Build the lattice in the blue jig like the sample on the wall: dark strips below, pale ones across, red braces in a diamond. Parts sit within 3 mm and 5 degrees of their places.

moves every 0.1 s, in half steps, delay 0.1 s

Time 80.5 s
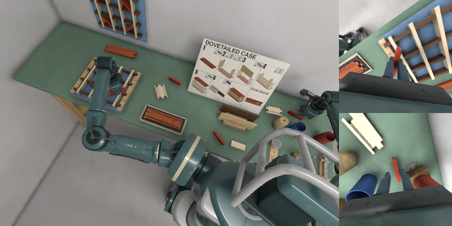C566 R688714349507599510559488580028e675658269 L439701368502600499456501590011e443656294

L468548511501502502500
L489534504
L498516501
hold
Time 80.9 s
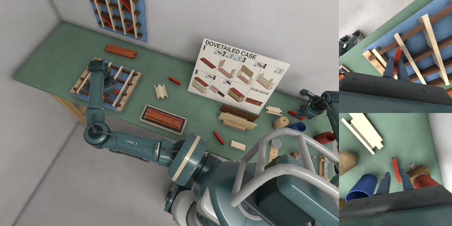C566 R688714349507599510559488580028e675658269 L431710370501600500458501591011e443656296

hold
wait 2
L499500498499500503500
L499504498
L499510498
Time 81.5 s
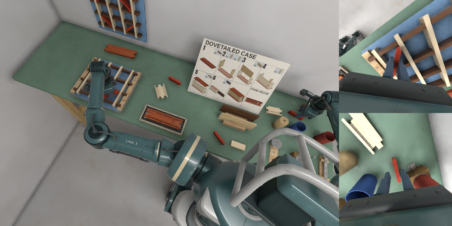C566 R688714349507599510559488580028e675658269 L431711370500600500458500591011e443656296

L500512500
L500512500
L500512500
L500514500
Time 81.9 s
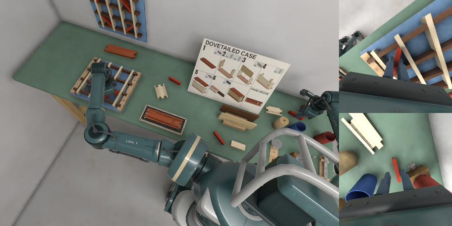C566 R688714349507599510559488580028e675658269 L431713370500600499458500591011e443656296

L500510500
L500510500
L500512500
L500512500
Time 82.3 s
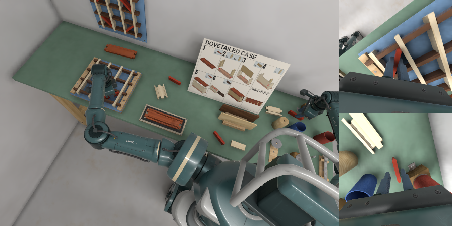C566 R688714349507599510559488580028e675658269 L431716370500600499458500591011e443656296

L500510500
L500510500
hold
hold
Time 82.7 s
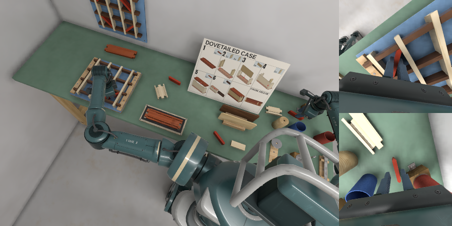C566 R688714349507599510559488580028e675658269 L431718370500600500458500591011e443656297

R501512504 L500500500500500500510
R503524508 L500498500500500500509
R503534508 L500496500
R504534505 L500490500e498504501
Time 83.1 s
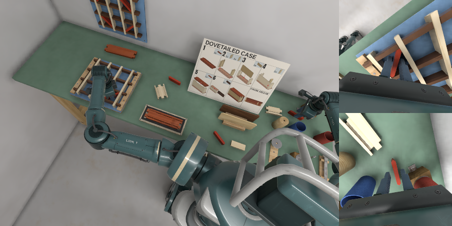C566 R689717350507599510559488580028e675659270 L431718370500600500458500591020e443656296

R501524502 L500464500500502500500e499504498
R501514502500500500472 L509442497500504500500e496500495
L548446481500514500500
R500504500 L590462466500526500508
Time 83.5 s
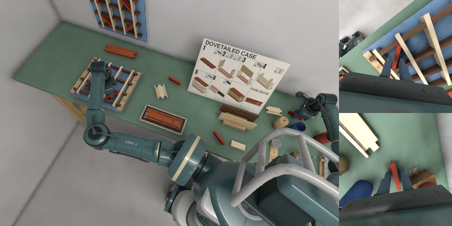C566 R689722350507599510559488580023e673662271 L433709369500600500460500592020e443657296

R500502500 L608478457500530500500
L614490455500532500500e495504468
L616498455497532499500e496508478
R500500500 L618500456497530499500e500502489
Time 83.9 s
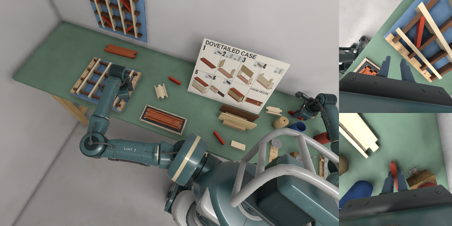C566 R689722350507599510559488580011e673662271 L456705360499600501482499598028e442656287

R500492500 L619500458499532498500e499502503
R500480500 L619500458499532498500e501504515
R499454498500504500500 L618502462499532498500e503502531
R495434498498510501500 L620502466497532499500e505502551
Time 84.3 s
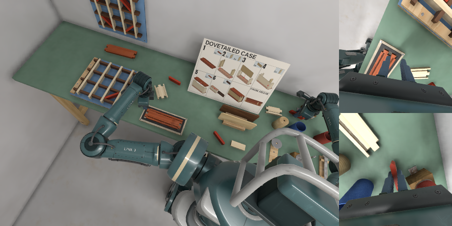C566 R689719350507599510560488579011e673661271 L482705351499600501506499600028e442657287

R478416493497518503500 L622502474497530499500
R455408486497524503500 L623502482499530498500
R431422480497528503500 L622500486499532498500
R410444475495530504500 L622500486499532498500
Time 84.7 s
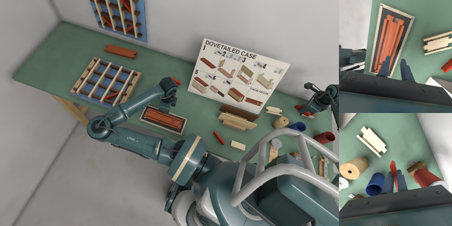C566 R680699347507600507573490568011e675651269 L511705346499600500532500595028e447656309

R399464472495530504500 L624502486499532498500
R392480470496528506500 L623502482499530498500
R389492469496530506500 L620500472499530498500
R390498471498530505500e495500504 L614500462499532498500e601496598
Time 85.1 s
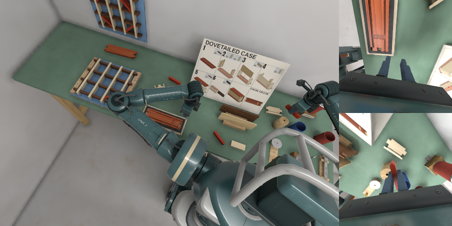C566 R657693341504600503587495550011e675648268 L538705342499600500553500585028e464657334

R388500472498530505500e488494513 L610500450499532498500
R390502471498530505500 L606498439500530500500
R400502474498526505500 L599500427500530500500
R414500478498522505500 L590502419499532498500
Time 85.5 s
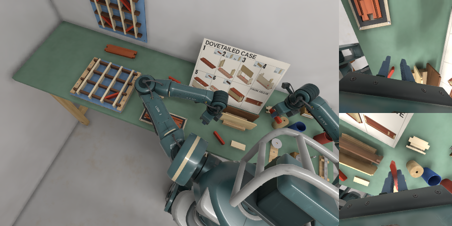C566 R636693336502600502595497532011e673647271 L558705331499600501569500572028e483656348

R437500484499518504500 L573514423499528498500e616500533
R460500489499512503500 L558526435499524498500
R481502494 L535532460499518498500
L515532484499512498500
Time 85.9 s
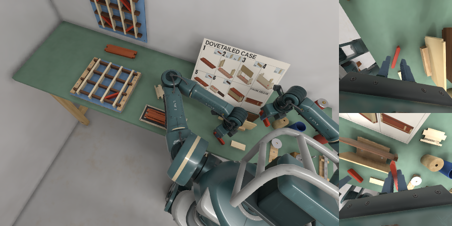C566 R623693333500600501598500522011e670647274 L573709316500600501582500557028e509657357

R498500501 L502520495
L500506500
hold
L500500500
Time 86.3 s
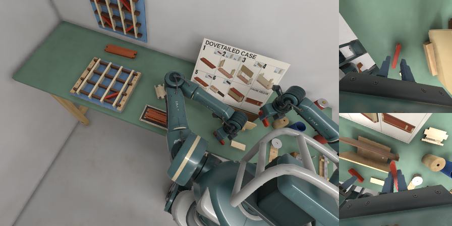C566 R623693333500600500598500522011e669647274 L574712315500600501584499554028e512659357

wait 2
L501514502
L501526502
L500534500
L500534500
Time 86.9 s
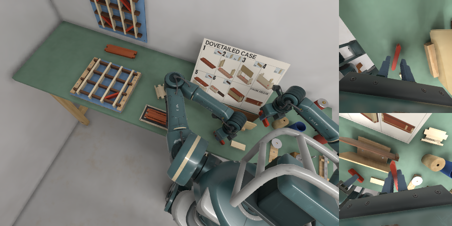C566 R623693333500600500598500522011e669647274 L574716315500600500584499554028e512662357

L500526500
L501514502500500500472
L500506500
L500502500
